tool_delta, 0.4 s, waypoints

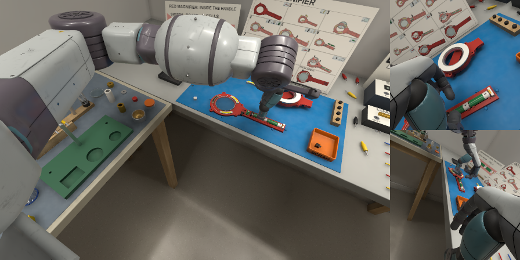R 519 432 106, -17 98 10, -62 -18 76, 38, tips 21 29 153, 30 87 155, 6 87 154. L 232 450 410, -4 100 -7, -51 -8 -86, 12, tips 24 -35 133, 26 -81 135, 9 -54 92. Base. Camera 500, 0 80 60, 100 0 0

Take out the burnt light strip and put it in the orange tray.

R500500499500500500500t500501500i500500500m500500500 L345491501507500501501t500500500i500500500m500500500 B500500500
